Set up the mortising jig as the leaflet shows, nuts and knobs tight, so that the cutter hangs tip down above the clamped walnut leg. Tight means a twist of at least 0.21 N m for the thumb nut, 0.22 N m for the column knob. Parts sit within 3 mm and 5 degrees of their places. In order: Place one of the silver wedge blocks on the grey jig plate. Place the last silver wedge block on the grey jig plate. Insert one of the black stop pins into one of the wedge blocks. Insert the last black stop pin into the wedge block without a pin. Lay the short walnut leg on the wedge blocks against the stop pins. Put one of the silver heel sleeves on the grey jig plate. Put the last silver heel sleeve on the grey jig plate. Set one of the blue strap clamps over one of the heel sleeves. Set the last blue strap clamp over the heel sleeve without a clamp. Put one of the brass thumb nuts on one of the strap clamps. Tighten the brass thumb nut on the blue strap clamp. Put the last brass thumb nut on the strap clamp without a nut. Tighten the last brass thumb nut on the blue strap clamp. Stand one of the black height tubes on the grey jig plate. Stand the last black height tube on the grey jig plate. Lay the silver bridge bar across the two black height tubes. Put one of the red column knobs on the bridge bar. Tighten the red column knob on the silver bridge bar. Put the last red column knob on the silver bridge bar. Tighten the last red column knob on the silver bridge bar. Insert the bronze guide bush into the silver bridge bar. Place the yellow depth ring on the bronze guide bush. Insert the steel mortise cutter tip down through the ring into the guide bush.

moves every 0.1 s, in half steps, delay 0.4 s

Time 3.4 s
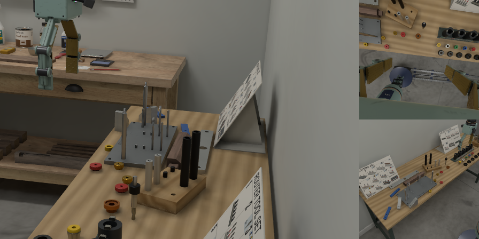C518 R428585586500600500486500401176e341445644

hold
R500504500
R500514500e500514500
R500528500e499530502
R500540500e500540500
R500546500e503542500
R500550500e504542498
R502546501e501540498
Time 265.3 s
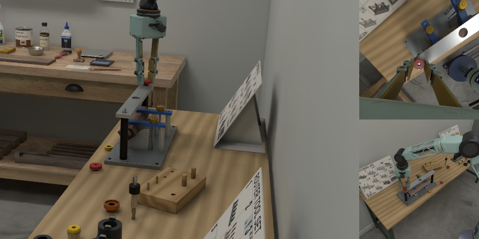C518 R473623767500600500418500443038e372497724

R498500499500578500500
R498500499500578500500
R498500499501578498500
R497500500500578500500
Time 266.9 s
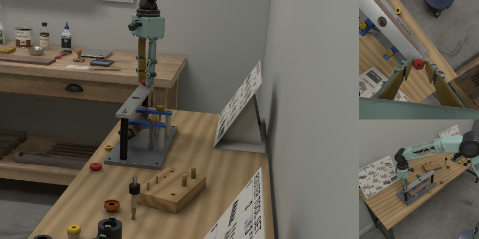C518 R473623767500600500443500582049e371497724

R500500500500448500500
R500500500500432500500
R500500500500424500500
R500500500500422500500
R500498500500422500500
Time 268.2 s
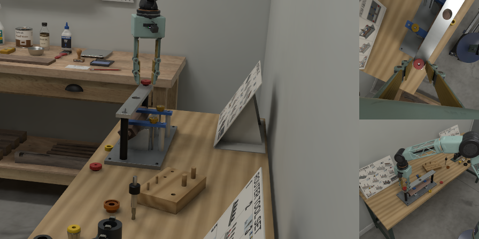C518 R473623767500600500403500475049e372497724

R499498502500422500500
R500500500500422500500
R500500500500422500500
R500500500500422500500
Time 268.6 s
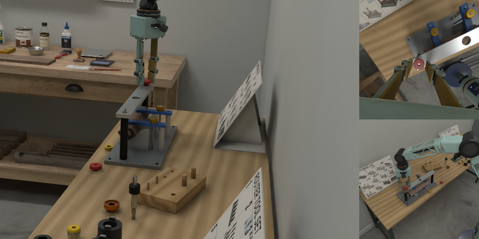C518 R473623767500600500434500425049e372497724

R500500500498422499500
R500500500498422499500
R500500500500422500500
R500500500499422502500
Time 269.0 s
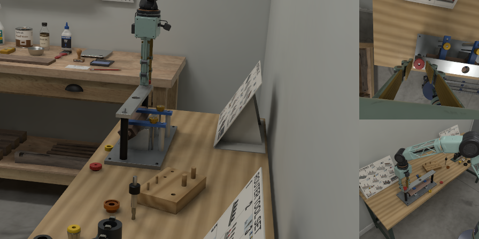C518 R473623767500600500497500400049e372497723

R500500500499424502500
R502500501500424500500
R500500500500422500500
R500500500500422500500
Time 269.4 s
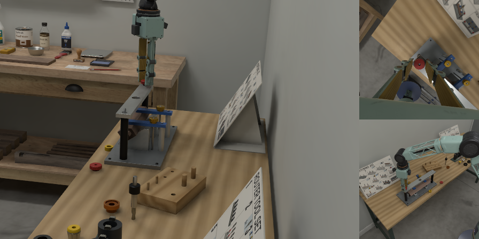C518 R473623767500600500555500416049e371497724

R500500500500422500500
R498500499500422500500
R500500500500422500500
R500500500500424500500
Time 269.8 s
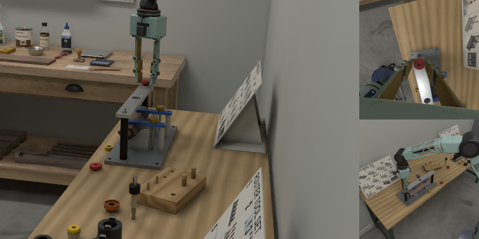C518 R473623767500600500592500462049e372497724

R500500500500422500500
R500500500500422500500
R500500500500424500500
R500500500500422500500
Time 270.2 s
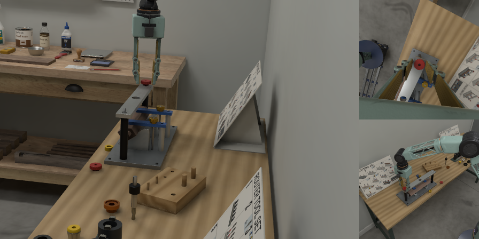C518 R473623767500600500598500522049e372497724

R500500500500422500500
R500500500500422500500
R500500500500422500500
R500500500500428500500
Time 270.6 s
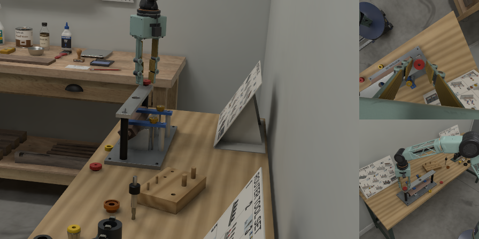C518 R473623767500600500568500573049e372497724

R500500500500440500500
R500500500500456500460
R500500500500478500460
R500500500500496500460
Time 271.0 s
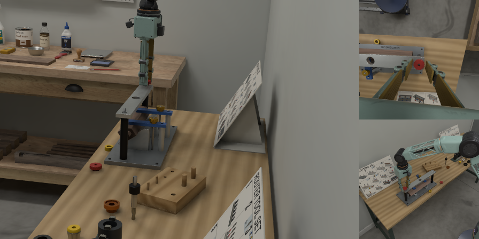C518 R473623767500600500513500599049e372497724

R500500500500502500490
R500500500500506500490
R500500500500524500490
R500500500500544500500
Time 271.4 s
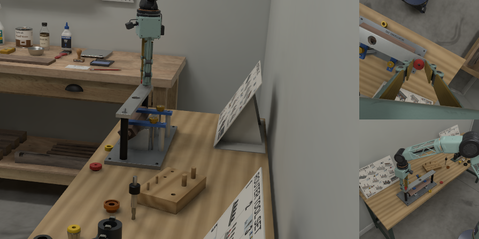C518 R473623767500600500479500598039e372497724

R500500500500562500500
R500500500500574500500
R500500500500578500500
R500500500500578500500
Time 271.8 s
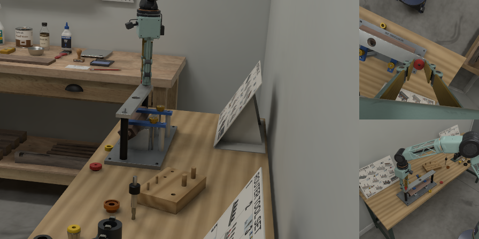C518 R473623767500600500488500599038e372497724

R500500500500578500500
R500500500500578500500
R500500500500578500500
R500500500500578500500
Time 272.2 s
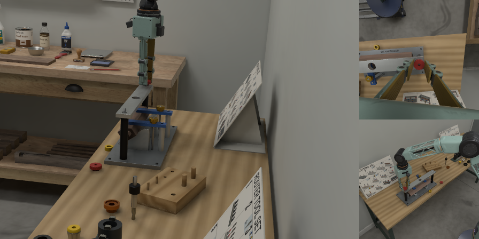C518 R473623767500600500540500592038e372497724

R500500500500578500500
R498500499500578500500
R498500499500576500500
R498500499500576500500
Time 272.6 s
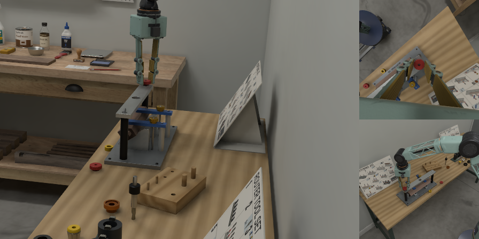C518 R473623767500600500581500558038e372497724

R498500499500578500500
R498500499500578500500
R497500500500578500500
R497500500500578500500
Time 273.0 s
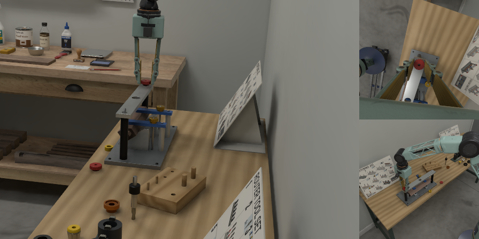C518 R474623767500600500600500495038e372497724

R497500500500578500500
R497500500500578500500
R497500500499578502500
R497500500499578502500
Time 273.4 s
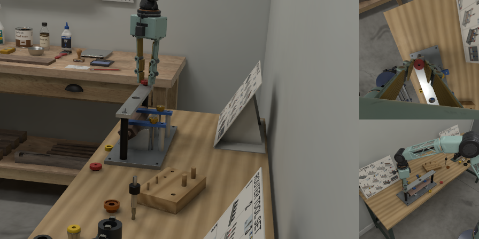C518 R474623767500600500579500439038e372497724

R497500500500578500500
R497500500500578500500
R497500500500578500500
R499500502502578501500
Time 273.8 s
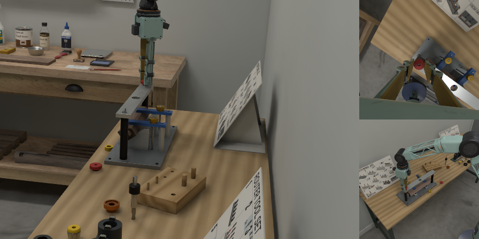C518 R474623767500600500529500404038e372497724

R499500502502578501500
R499500502502578501500
R500500500500578500500
R500500500500578500500
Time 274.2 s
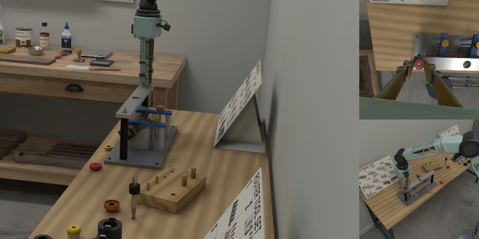C518 R474623767501600500470500405038e371497724

R500500500500578500500
R500500500500578500500
R498500499500576500500
R498500499500576500500
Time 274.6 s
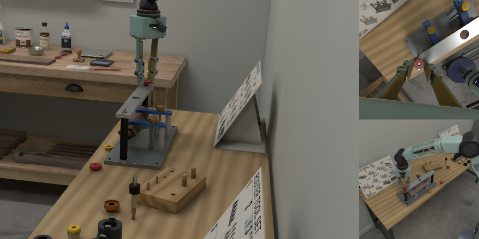C518 R473623767500600500421500439038e372497724

R498500499500578500500
R498500499500578500500
R498500499500578500500
R498500499500578500500
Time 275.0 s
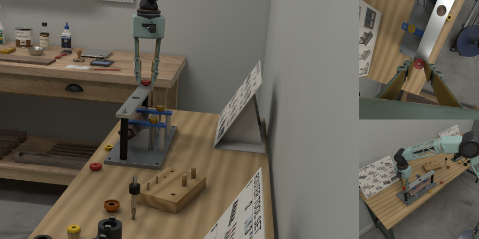C518 R473623767500600500400500495038e372497724

R498500499500568500500
R497500500500552500500
R496500499500530500500
hold
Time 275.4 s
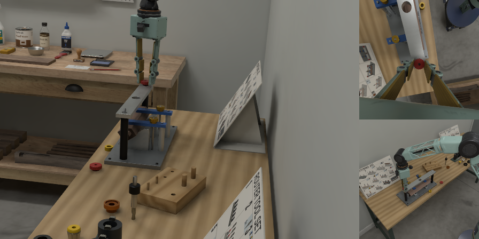C518 R474623767500600500411500546038e372497724

hold
R497500500500500500514
R497500500500500500511
hold
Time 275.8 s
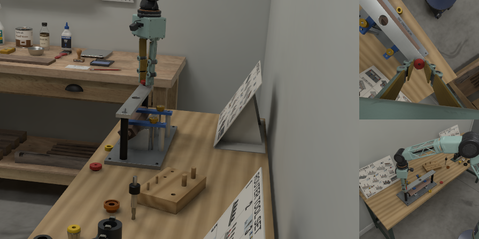C518 R474624767500600500441500581038e372497724

hold
R500500500500498500500
R500500500500482500500
R500500500500464500500
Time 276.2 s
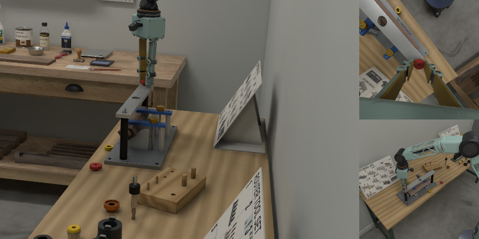C518 R473624767500600500444500583041e372497724

R500500500500444500500
R500500500500430500500
R500500500500424500500
R500500500500422500500
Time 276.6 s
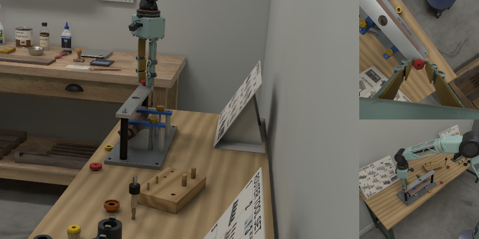C518 R473624767500600500439500579049e372497724

R500500500500422500500
R500500500498422499500
R500500500498422499500
R500498500499422502500
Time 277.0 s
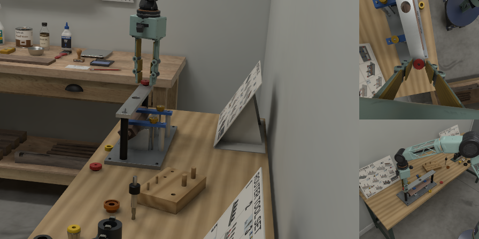C518 R473624767500600500408500540049e372497724

R501500498499422502500
R500500500500422500500
R500500500500422500500
R500500500500424500500
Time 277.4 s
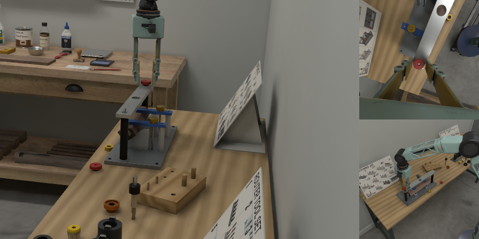C518 R473624767501600500402501480049e371497724

R500502500500424500500
R500500500500422500500
R500498500500422500500
R500500500500422500500
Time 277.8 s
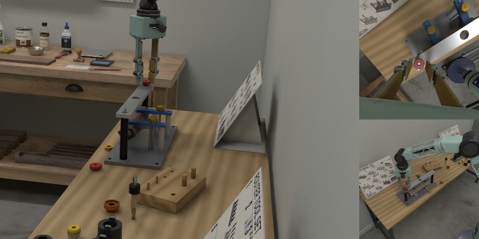C518 R473623767500600500431500427049e372497724

R500500500500422500500
R500500500500422500500
R500500500500422500500
R500500500500424500500
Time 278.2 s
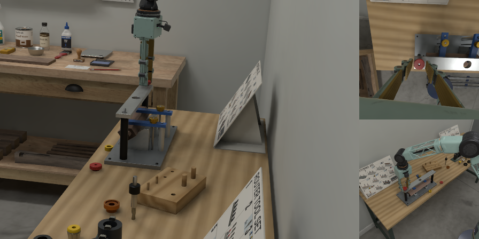C518 R473624767500600500485500401049e372497724

R500500500500424500500
R500500500498422499500
R500500500498422499500
R500500500500422500500
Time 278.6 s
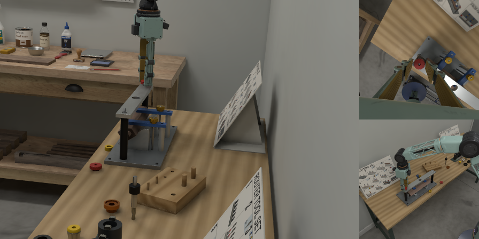C518 R473623767500600500544500410049e372497724

R500500500500422500500
R500500500500422500500
R500500500499422502500
R500500500500424500500
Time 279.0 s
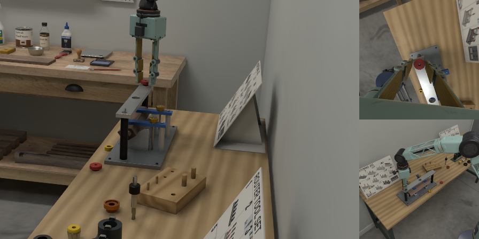C518 R473624767500600500587500451049e371497724

R500500500500424500500
R500498500500422500500
R502500501500422500500
R500500500500422500500
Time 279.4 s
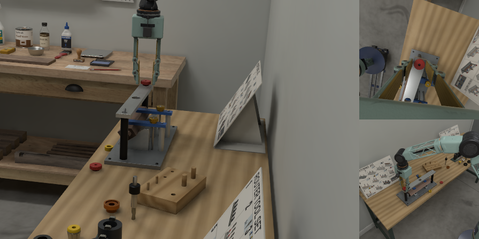C518 R473623767500600500600500510049e372497724

R498500499500422500500
R500500500500422500500
R500500500500422500500
R500500500500424500500
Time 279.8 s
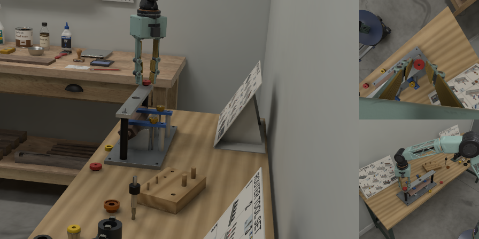C518 R473623767500600500576500565049e372497724

R500500500500430500500
R500500500500442500500
R500500500500460500460
R500500500500482500460
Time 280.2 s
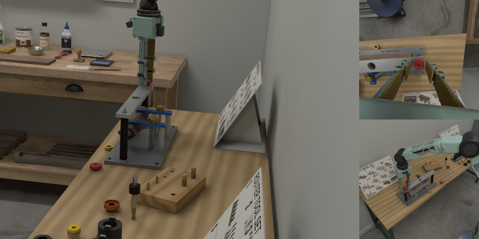C518 R473623767500600500525500597049e372497724

R500500500500496500460
R500500500500502500460
R500500500500502500490
R500500500500500500490
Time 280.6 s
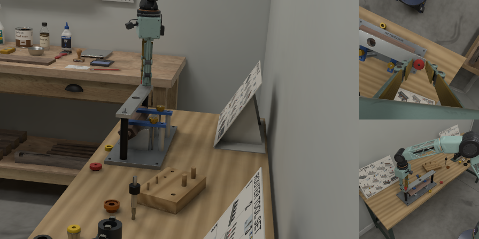C518 R473623767500600500484500599049e372497724

R499500502500510500490
R499500502500528500500
R500500500500548500500
R500500500500566500500
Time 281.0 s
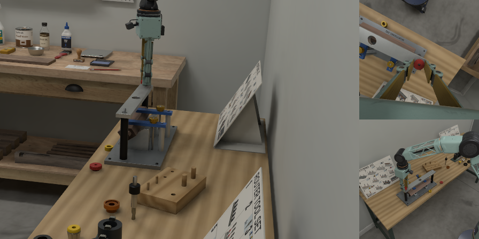C518 R473623767500600500480500598039e372497724

R500500500500574500500
R500500500500576500500
R500500500500578500500
R500500500500578500500
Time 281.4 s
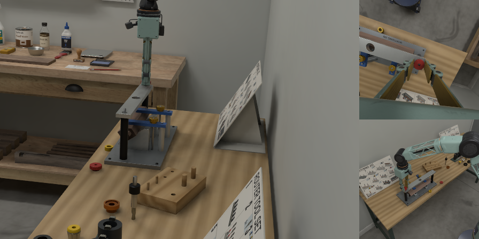C518 R473623767500600500500500600039e372497724

R500500500500578500500
R500500500500578500500
R500500500500578500500
R500500500500578500500
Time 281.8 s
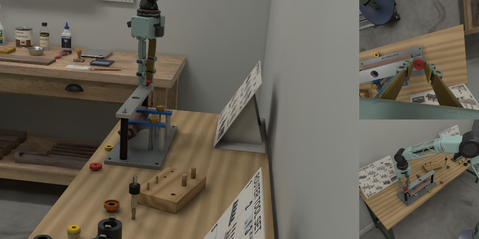C518 R473623767500600500556500583039e372497724

R498500499500578500500
R498500499500578500500
R498500499500578500500
R498500499500578500500
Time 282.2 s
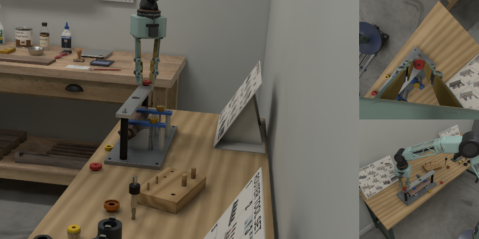C518 R473623767500600500593500536039e372497724

R497500500500578500500
R497500500500578500500
R497500500500578500500
R497500500500578500500
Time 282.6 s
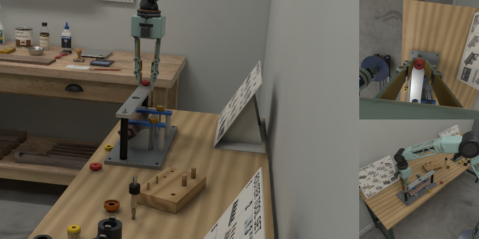C518 R474623767500600500597500476039e372497724

R497500500500578500500
R497500500499576502500
R497500500499578502500
R497500500500578500500
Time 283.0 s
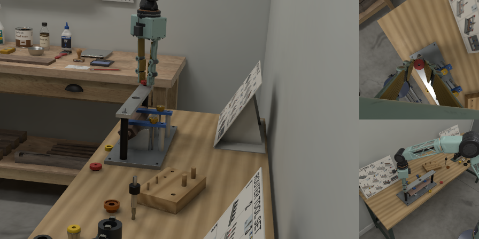C518 R474624767500600500566500425039e372497724

R497500500500578500500
R497500500500578500500
R497500500502578501500
R497500500502578501500
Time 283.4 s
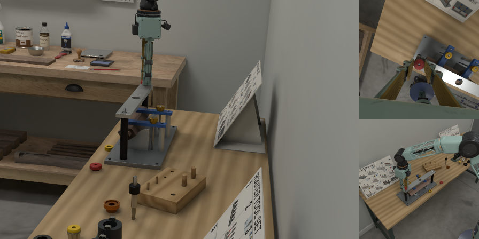C518 R474624767500600500512500401039e372497724

R499500502502576501500
R499500502502576501500
R499500502500578500500
R499500502500578500500
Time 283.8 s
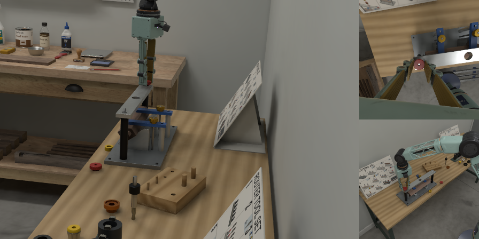C518 R474624767501600500453500412038e371497724

R499500502500578500500
R499500502502578501500
R499500502502578501500
R499500502500578500500
